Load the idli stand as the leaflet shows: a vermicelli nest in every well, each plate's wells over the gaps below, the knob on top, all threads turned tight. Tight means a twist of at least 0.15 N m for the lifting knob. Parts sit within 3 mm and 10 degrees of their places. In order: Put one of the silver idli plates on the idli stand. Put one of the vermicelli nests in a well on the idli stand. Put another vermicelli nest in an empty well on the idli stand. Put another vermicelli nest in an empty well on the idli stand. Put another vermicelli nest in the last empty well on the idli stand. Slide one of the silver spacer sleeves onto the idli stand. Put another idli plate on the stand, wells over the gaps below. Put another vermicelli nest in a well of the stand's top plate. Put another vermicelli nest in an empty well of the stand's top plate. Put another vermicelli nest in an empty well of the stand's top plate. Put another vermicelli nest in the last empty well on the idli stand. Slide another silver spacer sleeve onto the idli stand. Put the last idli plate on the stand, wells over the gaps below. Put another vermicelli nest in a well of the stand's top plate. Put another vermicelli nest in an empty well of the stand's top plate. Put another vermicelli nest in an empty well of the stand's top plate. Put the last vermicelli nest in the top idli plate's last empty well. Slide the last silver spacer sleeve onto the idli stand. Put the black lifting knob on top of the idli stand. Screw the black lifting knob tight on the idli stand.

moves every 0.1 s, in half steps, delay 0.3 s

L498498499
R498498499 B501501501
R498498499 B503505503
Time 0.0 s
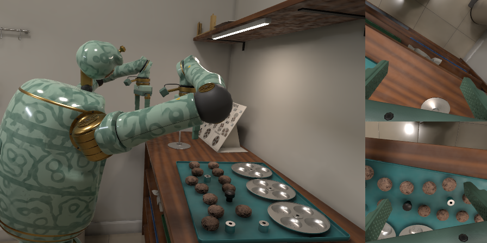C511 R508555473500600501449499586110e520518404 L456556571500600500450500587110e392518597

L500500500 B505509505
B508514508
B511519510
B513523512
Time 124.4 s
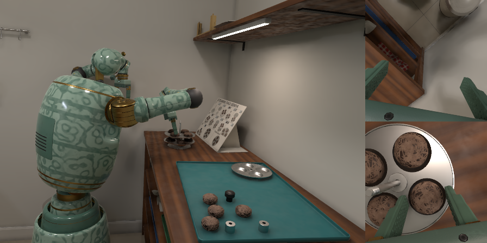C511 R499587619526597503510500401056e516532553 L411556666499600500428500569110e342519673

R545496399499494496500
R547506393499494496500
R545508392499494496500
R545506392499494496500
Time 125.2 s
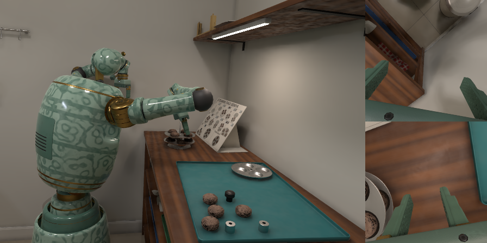C511 R515581583531595506517501401042e523529515 L411556666500600500428500569110e342519673

R545506392499496496500
R545508392499494496500
R544508394499494496500
R541508391499494496500
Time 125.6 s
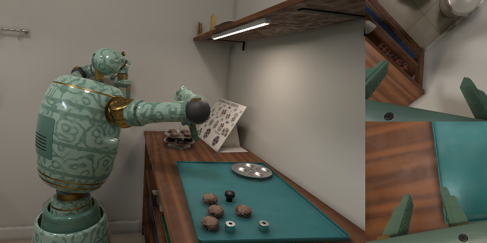C511 R525582560533594508521501402042e518536488 L411556666500600500428500569110e342519673

R537506390500494494500
R532508386500496494500e411564427
R528508387499496496500e413558442
R524508386499494496500e410552452
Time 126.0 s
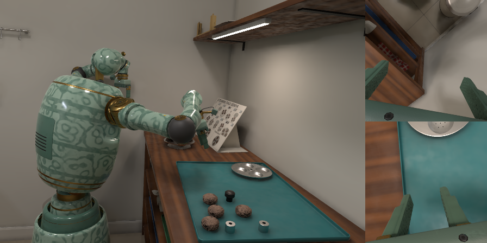C511 R534584538535593511526501403042e504549466 L411556666500600500428500569110e342519673

R520506385499494496500e412542461
R514506383499494496500e410532465
R508508383499496496500e413528471
R506508385499496496500e420524480
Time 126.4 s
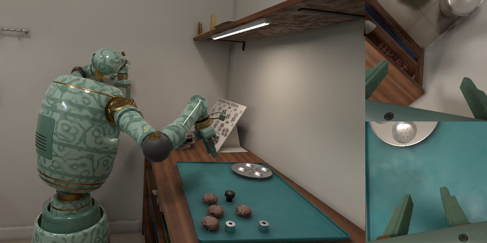C511 R539586515538592513530501405042e486562453 L411556666500600500428500569110e342519673

R506506385499496496500e427516484
R504506384501494496500e436512489
R504508384501494496500e448506493
R504508384499496496500e454504494
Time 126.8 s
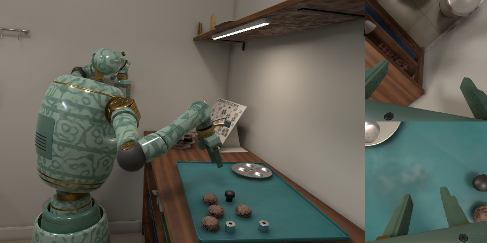C511 R541587490540591515534501406042e467569446 L411556666500600500428500569110e342519673

R503506386499496496500e464500495
R501506385501494496500e475492494
R503506386501494496500e487490494
R503506386501496496500
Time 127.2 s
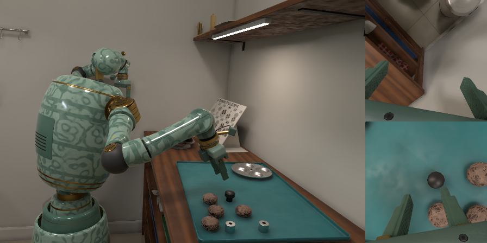C511 R542589466542589518538501407042e456570445 L411556666500600500428500569110e342519673

R503508386499496496500
R503514388499496496500
R505522395499496496500
R504534426501496498500e522498503
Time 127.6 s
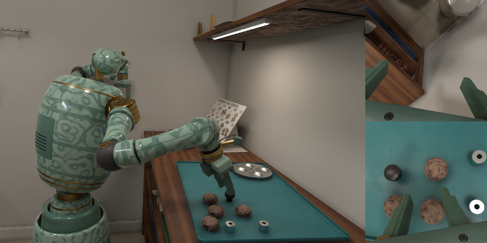C511 R542590442543588521542501409042e452568444 L411556666500600500428500569110e342519673

R501544461e517516505
R502530488498500499500
hold
R500500500
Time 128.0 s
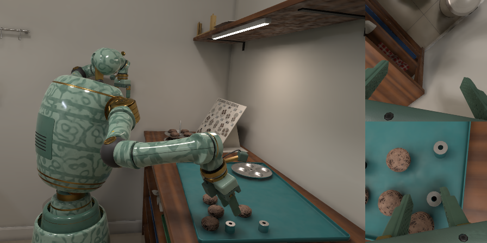C511 R543596423545586524545501411042e456565443 L411556666500600500428500569110e342519673

hold
R500502500
R502510499
R503522497
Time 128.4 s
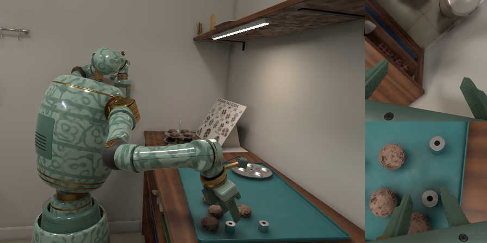C511 R543599423545586523545500411042e457567444 L411556666500600500428500569110e342519673

R503528497
R502526499
R500524500
R498520499
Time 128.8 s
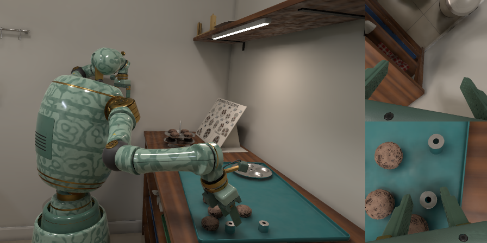C511 R544603422545587523545500411042e457568444 L411556666499600500428500569110e342519673

R498512499
hold
hold
R500500500500500500480
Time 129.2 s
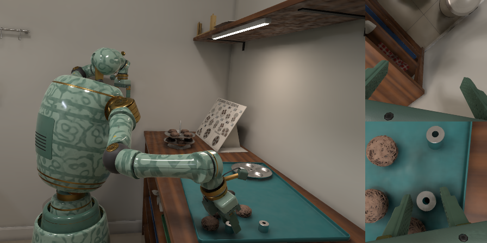C511 R544607422545586523545500411042e457570445 L411556666499600500428500569110e342519673

hold
hold
hold
R500498500500500500495
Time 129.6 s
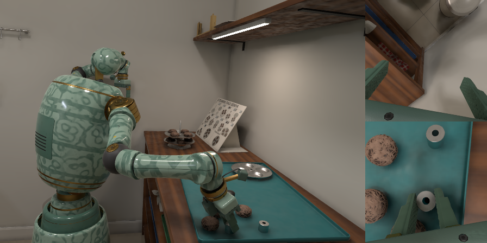C511 R544608422545587523545500411026e457570445 L411556666500600500428500569110e342519673

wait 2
R500474500
R498446508
R491432535500494500500e486476492
R486436567500486500500e476488495
R483454591500482500500e473502498
R479474604502480501500e473508500
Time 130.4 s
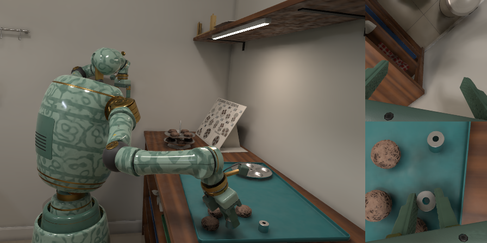C511 R544602423545587523545500411026e457567444 L411556666499600500428500569110e342519673

R479484611502478501500e479512502
R479486613502478501500e484518504
R477486612502480501500e493516504
R476484614502478501500e499512504
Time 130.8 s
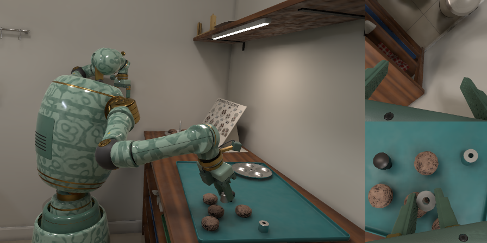C511 R540592440542587526554499416026e451567443 L411556666499600500428500569110e342519673

R479486613504478501500e506506502
R479486613504478501500e518506503
R479486613502478501500e525512506
R479484613500478500500e536512507
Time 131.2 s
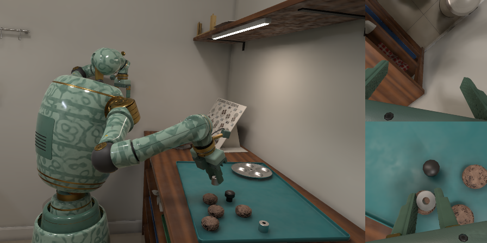C511 R536589464538587532566499425026e449570444 L411556666499600500428500569110e342519673

R477484612502478501500
R477486610502480501500
R479484613502480501500
R479484613502478501500e571494515
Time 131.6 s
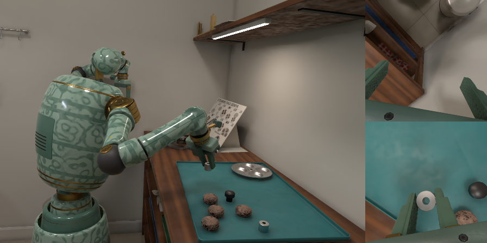C511 R531586488532587538577499436026e454572445 L411556666500600500428500569110e342518673

R478484615502478501500e578496519
R479484613502478499500e584488527
R479484611502478499500e584478527
R479482613502478501500e593468537
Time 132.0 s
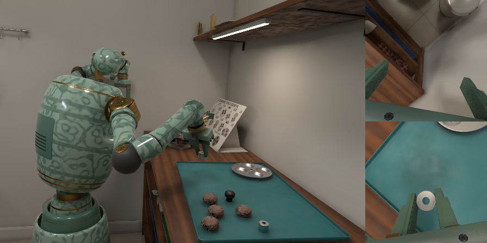C511 R527583511525587542586500449026e466570447 L411556666499600500428500569110e342519673

R479484613500480500500
R479484613502480499500
R477484612502478499500
R477484610502478501500
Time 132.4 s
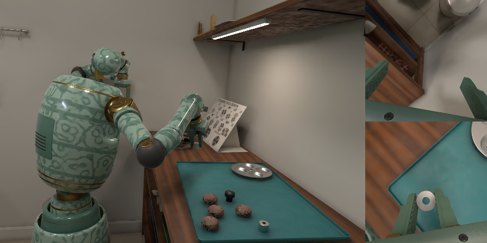C511 R522580535518587546593500462026e484566453 L411556666499600500428500569110e342519673

R479484613502480501500
R479484613502480501500
R479482613502478499500e556420590
R479482611504478499500e546426597
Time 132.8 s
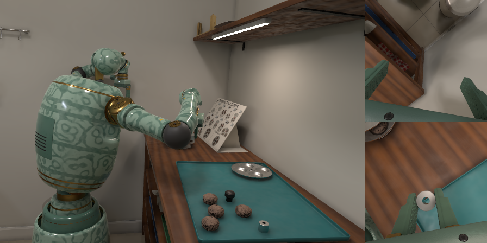C511 R518577559511587548597500477026e503551465 L411556666499600500428499569110e342519673

R479482611504480499500e536432601
R479484613502480501500
R479484613502480501500
R480484615502478499500
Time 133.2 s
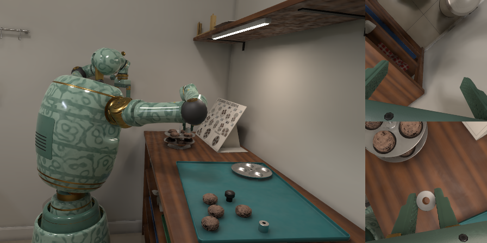C511 R513574582504587549600500492026e516534484 L411556666499600500428499569110e342519673

R479484611502478499500
R481484605502480499500
R484484589502484499500
R488488567502488501500
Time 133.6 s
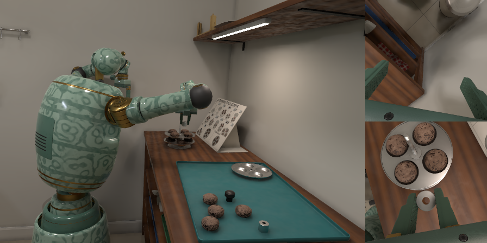C511 R509571606496587549600500507026e521524508 L411556666499600500428499569110e342519673

R493492536
R498496512
R500496500502500499500
hold
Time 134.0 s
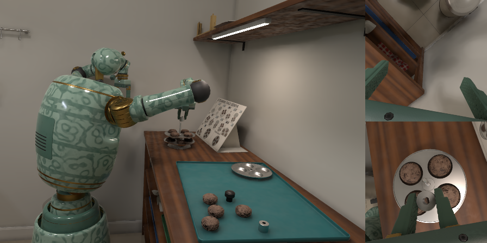C511 R505568625490587548598500520026e520521527 L411556666499600500428500569110e342519673

hold
hold
hold
hold
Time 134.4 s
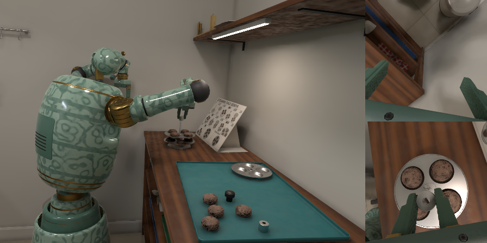C511 R505568626490587549598500520026e520522528 L411556666499600500428500569110e342519673

R500496500
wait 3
R500500500
R498500506
R497500510
R497500510
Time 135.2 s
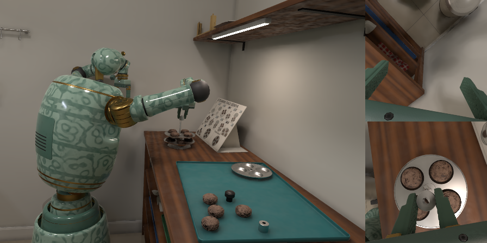C511 R505568626490587549598500520026e520521528 L411556666499600500428500569110e342519673

R497500510
R497500510
R497500510
R497500510
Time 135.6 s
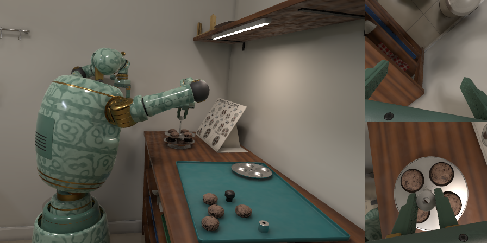C511 R505568628490587549598500520026e520521530 L411556666499600500428500569110e342519673

R495502509
R498502508
R498504506e496494507
R499506504
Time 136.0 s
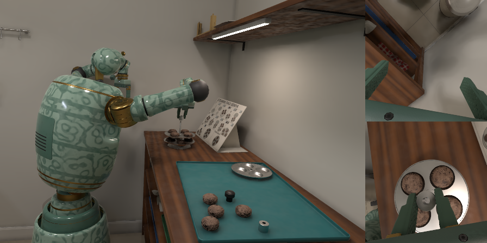C511 R505568630490587549598500520026e520521532 L411556666499600500428500569110e342519673

R498508499
R499510498
R501506498
R500502500
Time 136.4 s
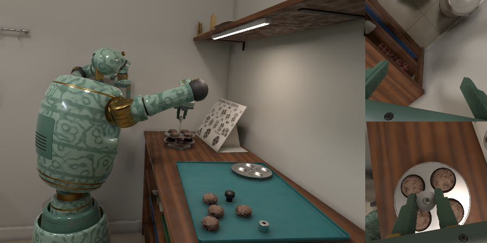C511 R504569632490587549598500520026e519521534 L411556666499600500428500569110e342519673

hold
hold
R499498498
R499508498
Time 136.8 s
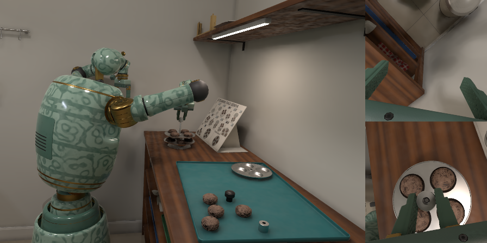C511 R504571632490587549598500520026e519522534 L411556666499600500428500569110e342519673

R499526498
R498544499
R498556499
R499552498
R499536498
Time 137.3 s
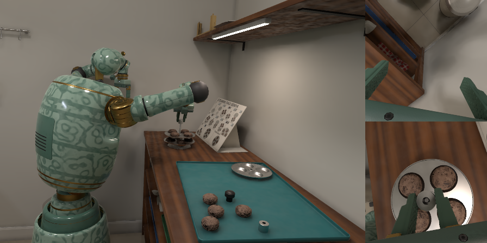C511 R504575632490587549598500520026e520523534 L411556666500600500428500569110e342519673

R499524498
R499518498
R498516499
R498514499
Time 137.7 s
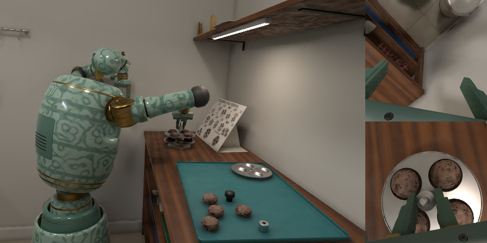C511 R504585632490587549598500520026e521528535 L411556666499600500428500569110e342519673

R499512498500500500511
hold
hold
hold
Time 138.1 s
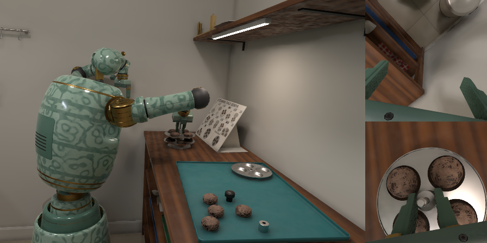C511 R504588632490587549598500520026e522530535 L411556666499600500428500569110e342519673

R500498500
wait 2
R502480488
R506460473
R514446448
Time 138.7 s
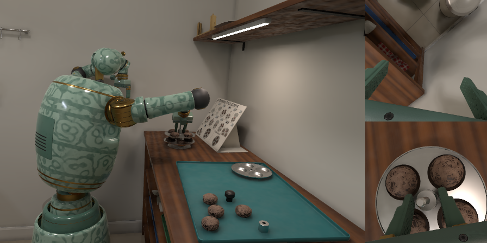C511 R504589632490587549598500520037e522530535 L411556666499600500428500569110e342519673

R523444425500502500507
R540462416500508500500
R557486415499512502500
R568506420498516501500e498514418
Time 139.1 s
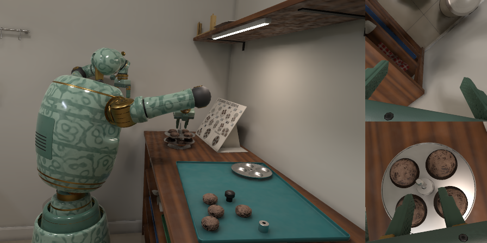C511 R506581624490586549598500520037e522527528 L411556666500600500428500569110e342519673

R573514424498518499500e496518424
R575516424500520500500e493522427
R578516423500520500500e490526430
R578516423498520499500e488526436
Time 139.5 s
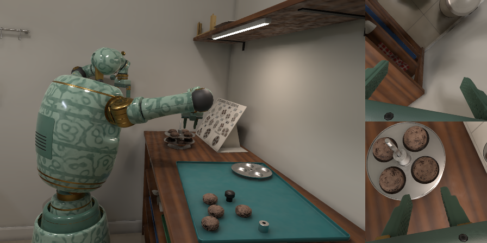C511 R519578607495586550599500510044e522528509 L411556666500600500428500569110e342519673

R575516424498518499500e486526443
R574516426498518499500e485524447
R575514424500520500500e483522453
R575516424500520500500
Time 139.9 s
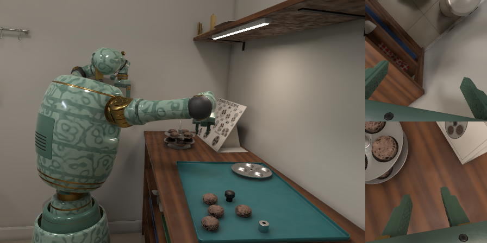C511 R535582591502586550600500496044e520534494 L411556666500600500428500569110e342519673

R577516425498520499500
R577516425498518499500
R575514424498518499500
R575516424501520498500
